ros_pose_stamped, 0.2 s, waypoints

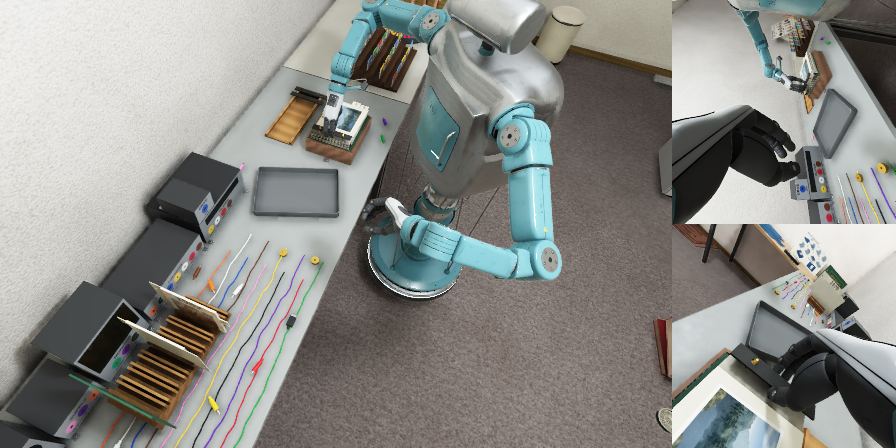R 393 -230 118, 1 2 -100, 65 76 2, 17, tips 15 31 124, 24 63 126, 7 63 125. L 469 290 301, 61 -32 -73, 25 95 -21, 15, tips 15 -32 124, 24 -62 125, 6 -62 125. Base. Camera 752 772 1110, -21 -52 -83, -95 30 5
right_pose: {position: {x: 0.3931, y: -0.2304, z: 0.1178}, orientation: {x: 0.346, y: 0.938, z: 0.009, w: 0.003}}
right_gripper: {position: 0.0175}
right_thumb: {thumb_x: 0.0149, thumb_y: 0.0306, thumb_z: 0.1242}
right_index: {index_x: 0.0240, index_y: 0.0629, index_z: 0.1255}
right_middle: {middle_x: 0.0066, middle_y: 0.0632, middle_z: 0.1252}
left_pose: {position: {x: 0.4689, y: 0.2900, z: 0.3011}, orientation: {x: 0.084, y: 0.925, z: -0.143, w: 0.341}}
left_gripper: {position: 0.0149}
left_thumb: {thumb_x: 0.0152, thumb_y: -0.0320, thumb_z: 0.1241}
left_index: {index_x: 0.0238, index_y: -0.0615, index_z: 0.1254}
left_middle: {middle_x: 0.0063, middle_y: -0.0623, middle_z: 0.1249}
base: {forward: 0.0000, left: 0.0000, turn_left: 0.000}

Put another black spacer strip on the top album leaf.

right_pose: {position: {x: 0.3942, y: -0.2305, z: 0.1173}, orientation: {x: 0.350, y: 0.937, z: 0.009, w: 0.003}}
right_gripper: {position: 0.0025}
right_thumb: {thumb_x: 0.0158, thumb_y: 0.0417, thumb_z: 0.1211}
right_index: {index_x: 0.0232, index_y: 0.0584, index_z: 0.1241}
right_middle: {middle_x: 0.0061, middle_y: 0.0589, middle_z: 0.1240}
left_pose: {position: {x: 0.4687, y: 0.2899, z: 0.3013}, orientation: {x: 0.084, y: 0.925, z: -0.142, w: 0.341}}
left_gripper: {position: 0.0148}
left_thumb: {thumb_x: 0.0155, thumb_y: -0.0322, thumb_z: 0.1243}
left_index: {index_x: 0.0236, index_y: -0.0622, index_z: 0.1249}
left_middle: {middle_x: 0.0063, middle_y: -0.0623, middle_z: 0.1247}
base: {forward: 0.0000, left: 0.0001, turn_left: 0.000}
